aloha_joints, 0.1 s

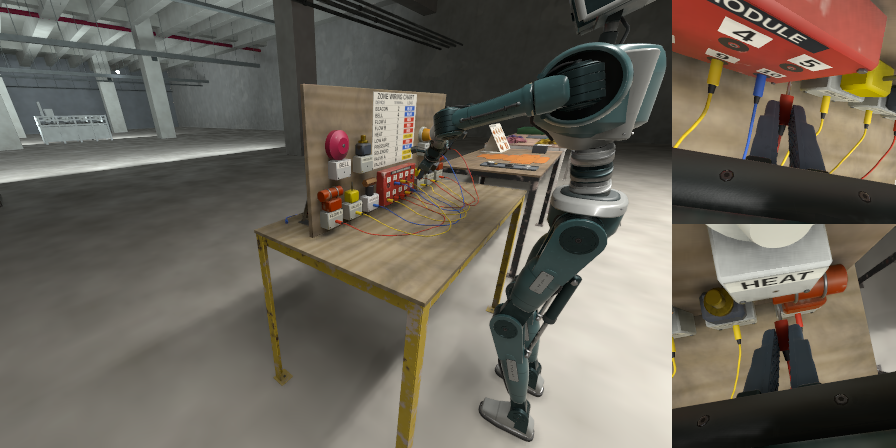R joints 94 62 -105 92 -116 59 -144, 582 -408 231, 50 -18 -85, 0 -98 20, 11. L joints 75 4 -101 68 -129 43 -90, 581 -104 125, 50 -37 -78, 0 -90 43, 11. Torso joints 487. Base. Camera -8 1164 420, 62 -69 -37, -75 -66 -2
[1.305, 0.065, -1.765, 1.191, -2.243, 0.746, -1.563, 0.10, 1.638, 1.090, -1.835, 1.598, -2.022, 1.026, -2.516, 0.10, 0.487, 0.000, 0.000, 0.000]

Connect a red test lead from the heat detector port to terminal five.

[1.304, 0.064, -1.766, 1.191, -2.245, 0.748, -1.560, 0.00, 1.639, 1.088, -1.834, 1.593, -2.017, 1.028, -2.522, 0.00, 0.487, 0.000, 0.000, 0.000]
